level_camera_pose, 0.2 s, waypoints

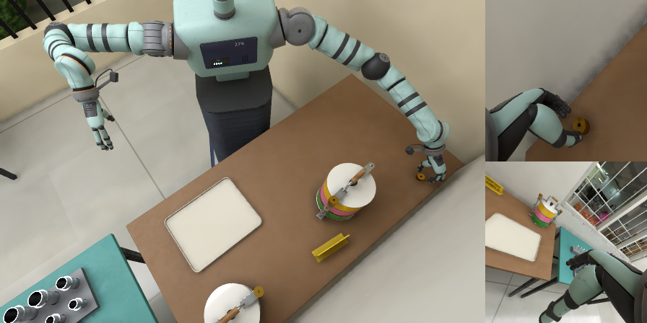R -438 686 429, 0 100 0, 12 0 -99, 81, tips 13 -10 103, 18 89 104, 3 90 105. L 633 984 391, 1 100 0, -59 0 81, 35, tips 13 -15 104, 18 -64 106, 3 -64 106. Base. Camera 1020, -5 90 43, 100 6 0
R391672357500600500512500401081t500500500i500500500m500500500 L658746348501600500441500581035t500500500i500500500m500500500 B500500500

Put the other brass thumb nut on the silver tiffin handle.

R391671357 L658747348
